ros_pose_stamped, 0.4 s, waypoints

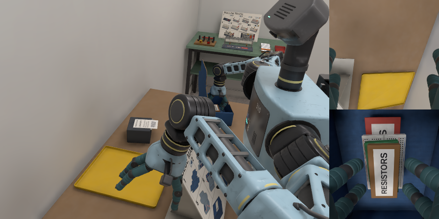R 135 -687 57, 0 0 -100, 99 10 0, 48, tips 19 -32 130, 19 32 131, -19 32 131, -19 -32 131. L 390 248 330, 35 0 -94, 94 0 35, 112, tips 18 66 131, 19 -65 131, -19 -66 131, -19 66 131. Base. Camera 335 701 795, 5 -87 -49, -100 -8 4
right_pose: {position: {x: 0.1350, y: -0.6871, z: 0.0574}, orientation: {x: -0.671, y: -0.742, z: -0.001, w: 0.001}}
right_gripper: {position: 0.0477}
right_thumb: {thumb_x: 0.0185, thumb_y: -0.0318, thumb_z: 0.1305}
right_index: {index_x: 0.0186, index_y: 0.0320, index_z: 0.1309}
right_middle: {middle_x: -0.0186, middle_y: 0.0320, middle_z: 0.1310}
right_ring: {ring_x: -0.0186, ring_y: -0.0319, ring_z: 0.1307}
left_pose: {position: {x: 0.3897, y: 0.2475, z: 0.3299}, orientation: {x: 0.696, y: 0.695, z: 0.128, w: 0.124}}
left_gripper: {position: 0.1117}
left_thumb: {thumb_x: 0.0185, thumb_y: 0.0657, thumb_z: 0.1315}
left_index: {index_x: 0.0186, index_y: -0.0654, index_z: 0.1313}
left_middle: {middle_x: -0.0186, middle_y: -0.0665, middle_z: 0.1313}
left_ring: {ring_x: -0.0186, ring_y: 0.0658, ring_z: 0.1313}
base: {forward: 0.0000, left: 0.0000, turn_left: 0.000}

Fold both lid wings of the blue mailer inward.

right_pose: {position: {x: 0.0988, y: -0.7011, z: 0.1701}, orientation: {x: -0.671, y: -0.742, z: -0.001, w: 0.001}}
right_gripper: {position: 0.0487}
right_thumb: {thumb_x: 0.0185, thumb_y: -0.0321, thumb_z: 0.1305}
right_index: {index_x: 0.0186, index_y: 0.0323, index_z: 0.1308}
right_middle: {middle_x: -0.0186, middle_y: 0.0323, middle_z: 0.1310}
right_ring: {ring_x: -0.0186, ring_y: -0.0322, ring_z: 0.1307}
left_pose: {position: {x: 0.3898, y: 0.2477, z: 0.3298}, orientation: {x: 0.696, y: 0.695, z: 0.127, w: 0.124}}
left_index: {index_x: 0.0186, index_y: -0.0657, index_z: 0.1311}
left_middle: {middle_x: -0.0186, middle_y: -0.0664, middle_z: 0.1313}
left_ring: {ring_x: -0.0186, ring_y: 0.0662, ring_z: 0.1313}
base: {forward: -0.0005, left: -0.0005, turn_left: 0.000}
